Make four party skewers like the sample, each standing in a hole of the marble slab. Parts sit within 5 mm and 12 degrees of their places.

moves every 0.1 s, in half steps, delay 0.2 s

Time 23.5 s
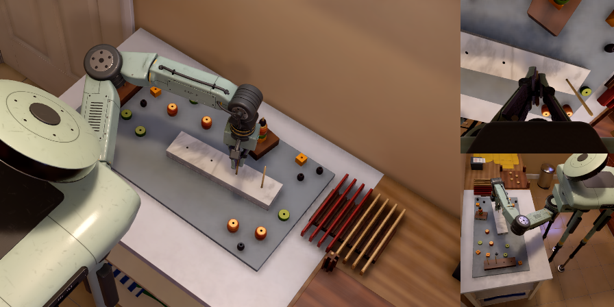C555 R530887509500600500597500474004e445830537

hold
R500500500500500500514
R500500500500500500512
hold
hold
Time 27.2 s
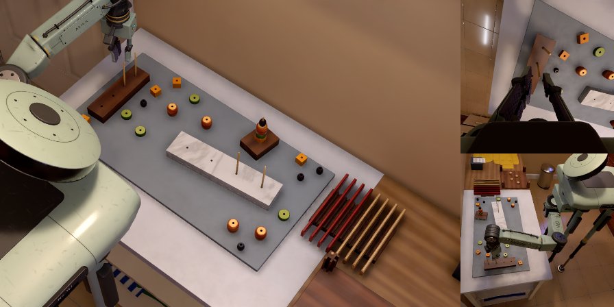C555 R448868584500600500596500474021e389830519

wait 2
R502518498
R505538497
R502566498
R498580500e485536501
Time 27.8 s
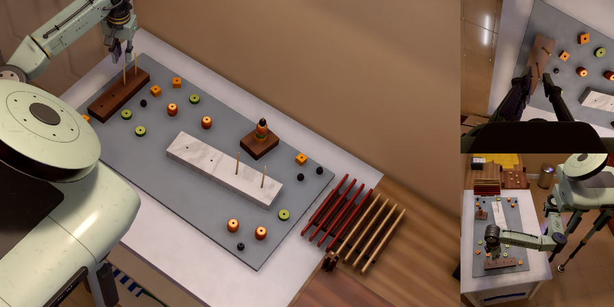C555 R448872584500600500596500474021e389832519

R498570502e488528500
R500544502
R500522498
hold
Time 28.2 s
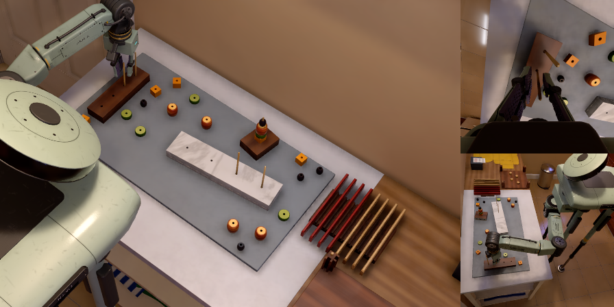C555 R448886584500600500596500474021e386838519

hold
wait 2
R500500500500500500479
hold
hold
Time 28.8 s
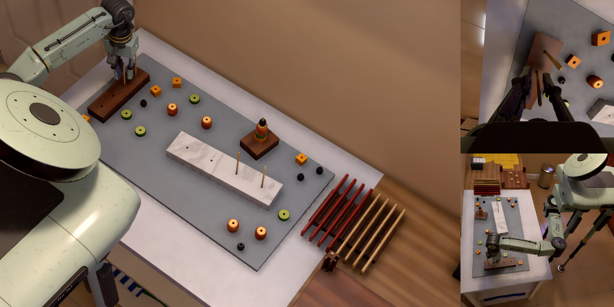C555 R448887584500600500596500474021e386839519

hold
hold
hold
hold
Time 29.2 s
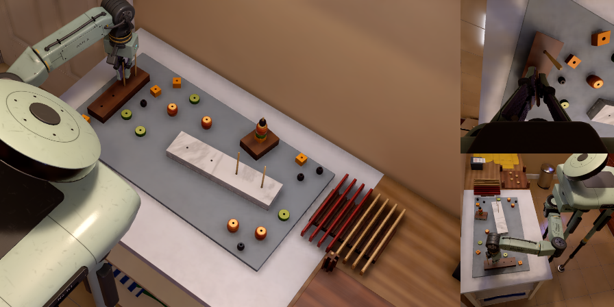C555 R448887584500600500596500474004e386839519

hold
R500498500
R500486500
R502470500
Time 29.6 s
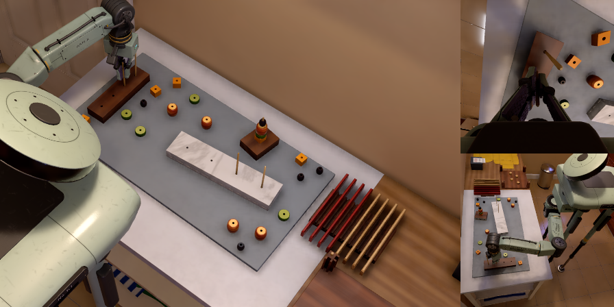C555 R448887584500600500596500474004e386839519

R508454491
R520446480e511468498
R543456458e513468498
R563472439e512476500
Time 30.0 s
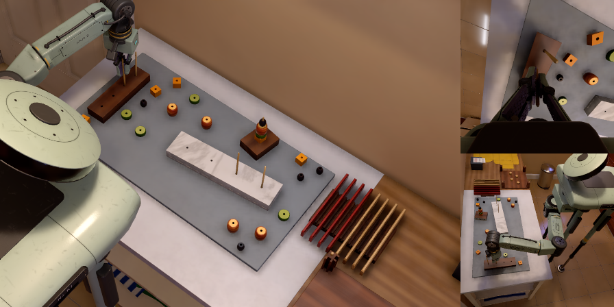C555 R449879582500600500596500474004e387835519

R573488429e513486505
R571496429e515488507
R574500425e520486510
R574504427e524484511
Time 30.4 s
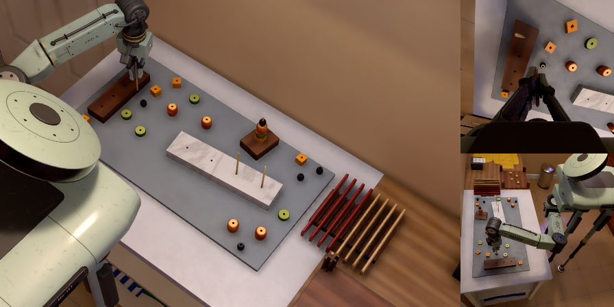C555 R462874570500600501596500474004e390830519

R576506427
R573506429
R574506427e537486518
R571508429e546480517
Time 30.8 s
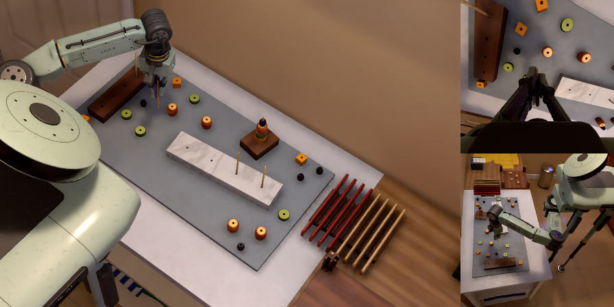C555 R479875554500600500596500474004e396827523

R573508429
R574508427e557508532
R573508429e564518535
R571508431e566508529
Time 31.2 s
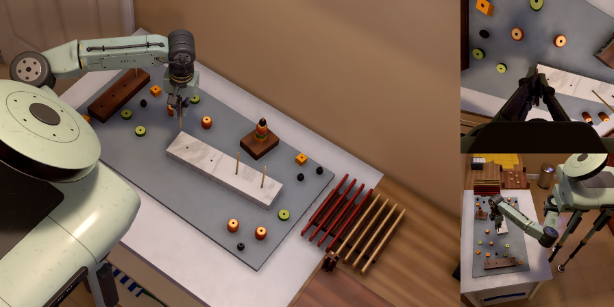C555 R495877538500600500596500474004e407825528

R563506437e564492519
R553502447
R536502464e539500510
R520500480e525512509
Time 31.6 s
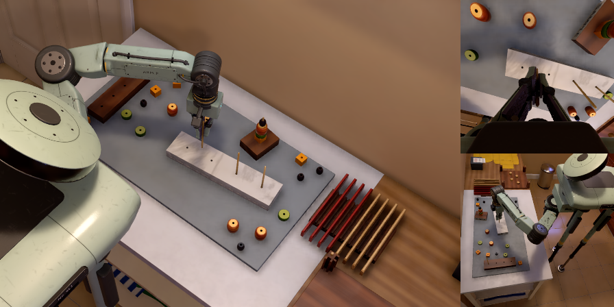C555 R510878524500600500596500474004e421824533

R510500490e513512507
hold
hold
hold
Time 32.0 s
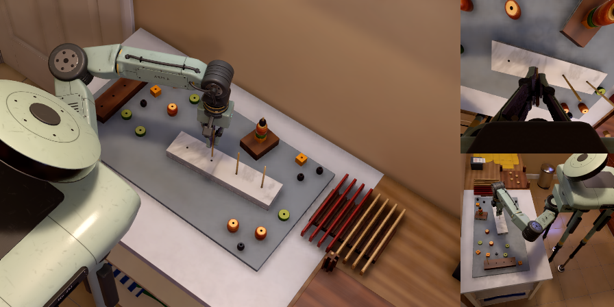C555 R514878520500600500596500474004e425826534

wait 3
R500502500
R498506498
R499510496
R499510496
R499510496
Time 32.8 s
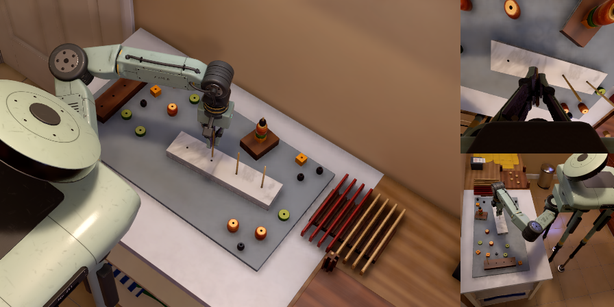C555 R513879520500600500596500474004e424827534

R498512498
R500512500
R500512500
R500510500
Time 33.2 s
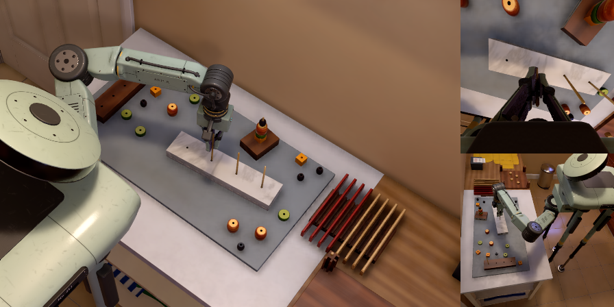C555 R513881519500600500596500474004e424828534

R500510500
R500512500
R500512500
R500512500
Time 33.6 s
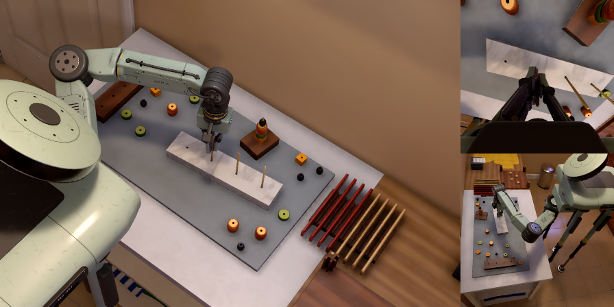C555 R513884519500600500596500474004e424829535

R500512500
R500508500
hold
hold
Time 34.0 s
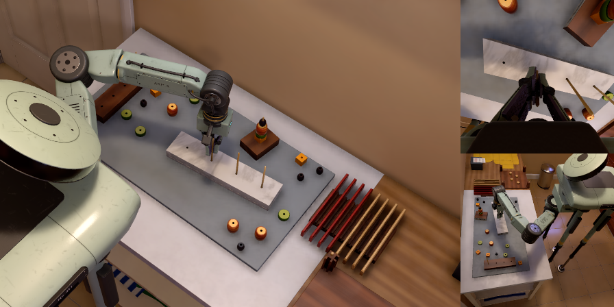C555 R513886519500600500596500474004e424830535

R500500500500500500514
R500500500500500500512
hold
hold
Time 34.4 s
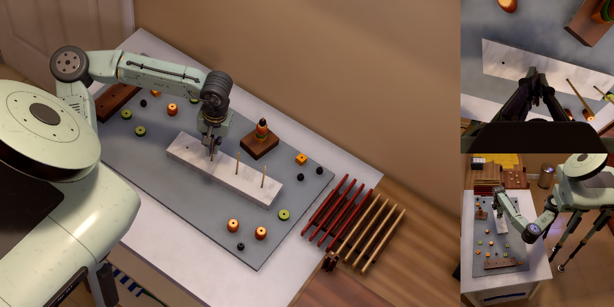C555 R513887519500600500596500474009e424830535

hold
hold
R500498500
R500484500
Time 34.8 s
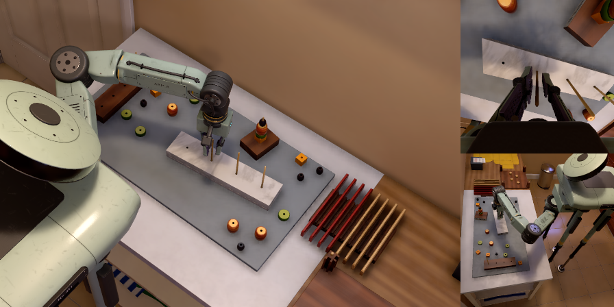C555 R513886519500600500596500474018e424830535

R500464500
R500440500e502472490
R500422500e501462486
R497404505e502456482
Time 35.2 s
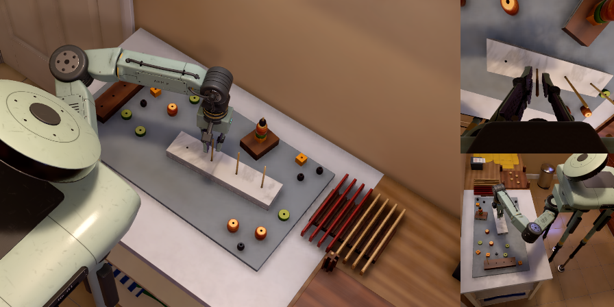C555 R513879519500600500596500474018e424827534

R489404514500500500503
R467434542500500500503
R445468571500500502503
R434494587e442522493
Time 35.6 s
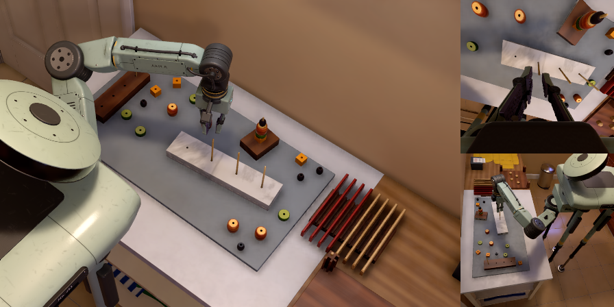C555 R510861523501600500596499474021e422820531

R433504591e442526493
R436508587e449526492
R434512587e453524491
R431516588e457526491
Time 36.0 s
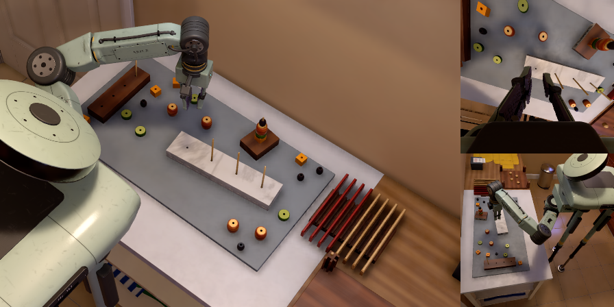C555 R496860542500600500596500474021e410826529

R434516587e460506484
R433516589e464492478
R434514587e473498484
R436516585e481512494
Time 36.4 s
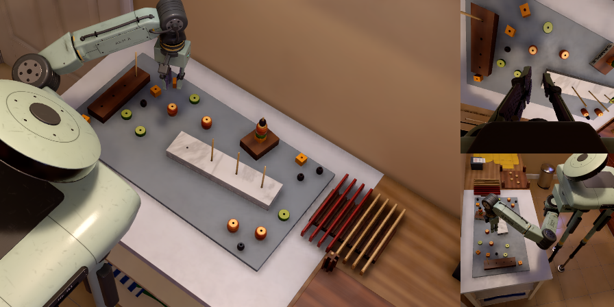C555 R481863561500600499596500474021e402828526

R433516589e486518499
R434514587e493516503
R436512585e499512504
R444510577e503508505
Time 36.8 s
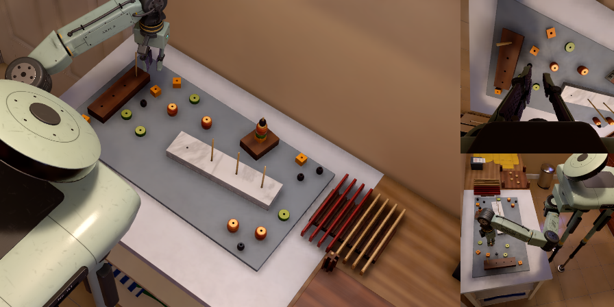C555 R467866579500600499596500474021e399831526

R453506562e505506505
R469504543e505502503
R483502525
R493500513
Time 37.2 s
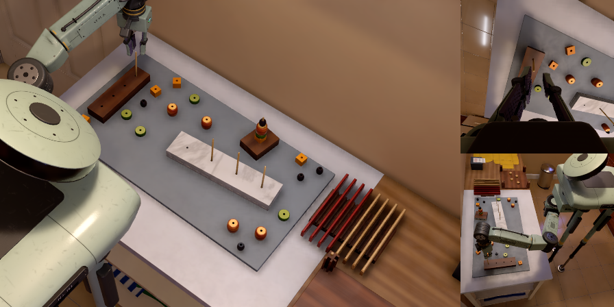C555 R456868592500600499596499474021e400833527

hold
hold
hold
hold
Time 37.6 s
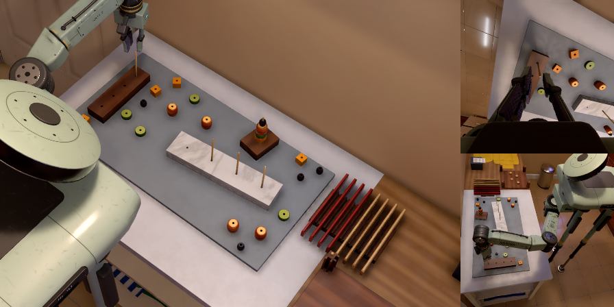C555 R455868594500600500596500474021e400833527

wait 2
R504516501
R506538501
R504566501
R498582500e482540500
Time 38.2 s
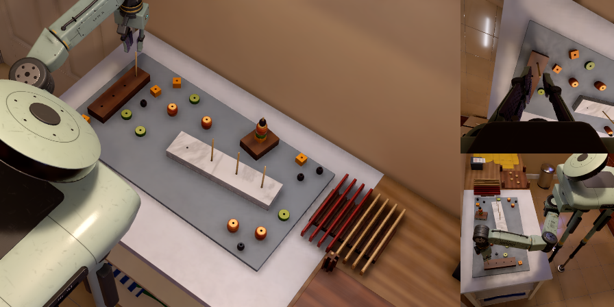C555 R456870594500600500596500474021e400835527

R496570499e484532499
R500544500e492520500
R500522500
hold
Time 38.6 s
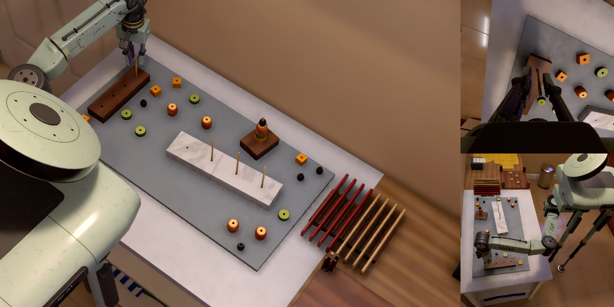C555 R455885594500600500596500474021e397842528

hold
hold
R502498500500500500479
hold
R500500500
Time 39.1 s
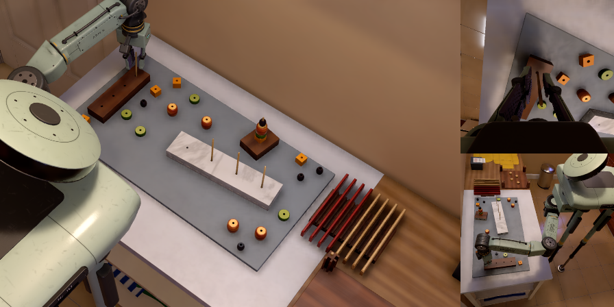C555 R455887594500600500596500474021e397842528

hold
hold
hold
hold
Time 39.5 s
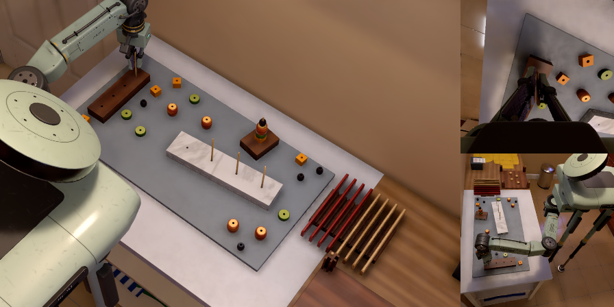C555 R455887594500600500596500474004e397842528

hold
R500498500
R500484500
R500468498
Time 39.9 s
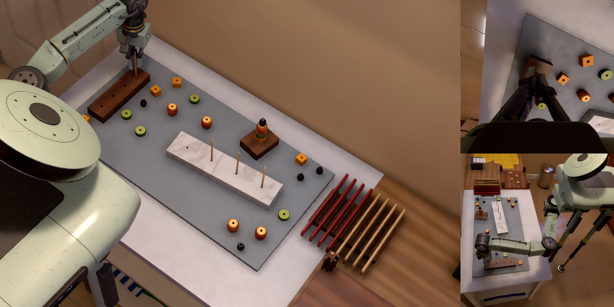C555 R455887594500600500596500474004e397842528

R509452487
R518444471
R536458444e494474489
R551476420e490478488
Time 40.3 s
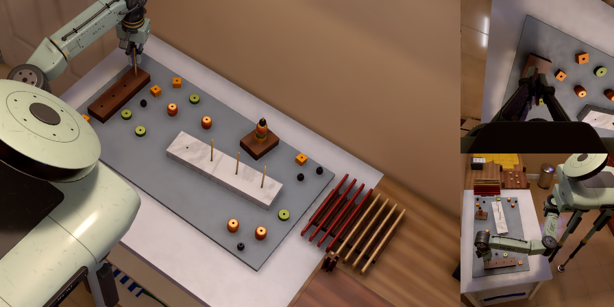C555 R457879592500600500596500474004e397838527

R559492408e490488490
R562500404e497492495
R562506402e500494498
R560508406e505498503
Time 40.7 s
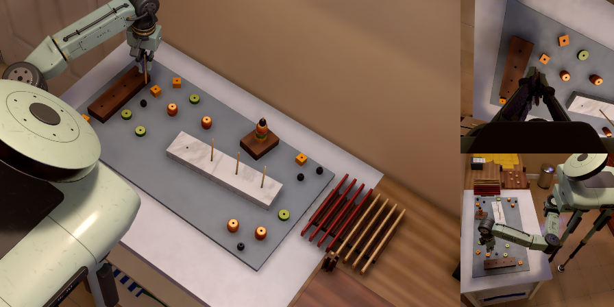C555 R468874575500600501596501474004e396834525

R562510404e511496506
R562512404e519490508
R562510404e524490511
R560510406e528488512
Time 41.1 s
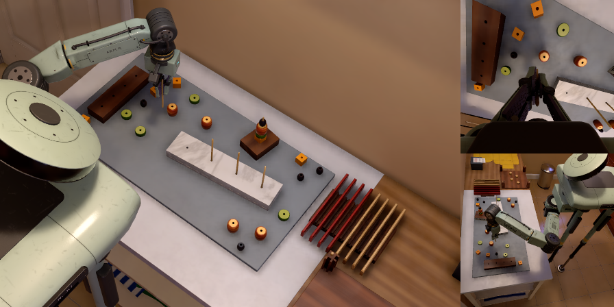C555 R481876555499600501596501474004e398832526

R554508415
R545506429
R532504451
R518502473
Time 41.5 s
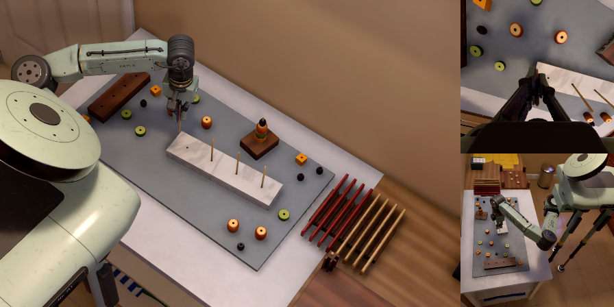C555 R493878536499600501596501474004e405830528

R508500489
hold
hold
hold
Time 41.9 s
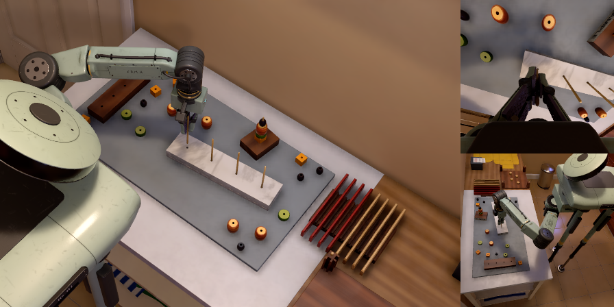C555 R496878531500600500596500474004e407829529

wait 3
R500502498
R498506498
R499510496
R499510496
R499510496
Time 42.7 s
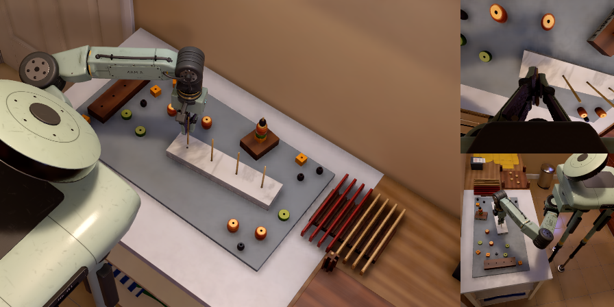C555 R496879530500600500596500474004e407830529

R498512498
R500512500
R500512500
R500512500
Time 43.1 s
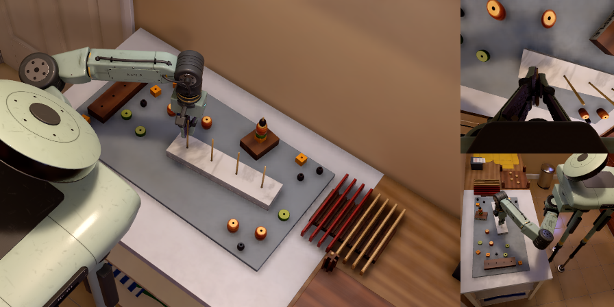C555 R496881530500600500596500474004e407831530

R500512500
R500510500e496500499
R500510500e496500499
R500512500e498502500
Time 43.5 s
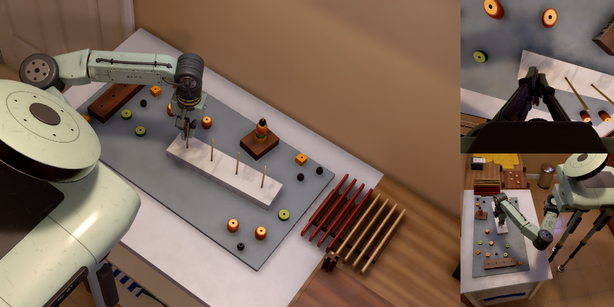C555 R496884530500600500596500474004e406832530

R500512500
R500508500
hold
hold
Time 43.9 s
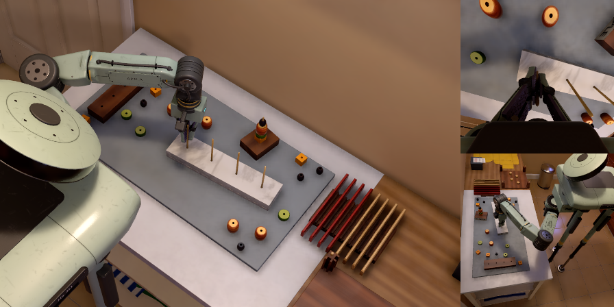C555 R496886530500600500596500474004e406833530

R500500500500500500514
R500500500500500500512
hold
hold
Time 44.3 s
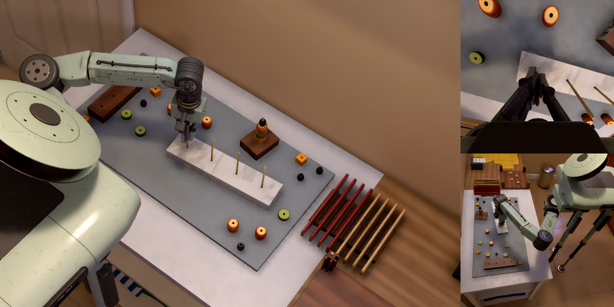C555 R496887530500600500596500474008e406833530

hold
R500488500
R500472500
R500448500
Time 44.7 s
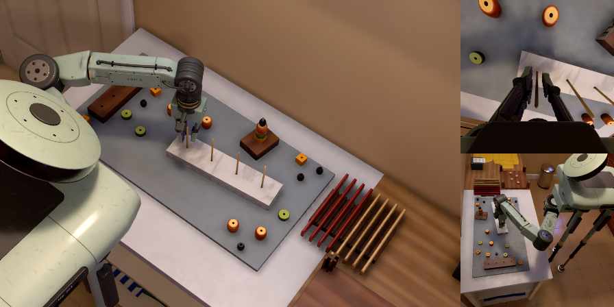C555 R496886530500600500596500474018e406832530

R500426500
R496410501e501456484
R487406504500500500519
R459434512500502500500
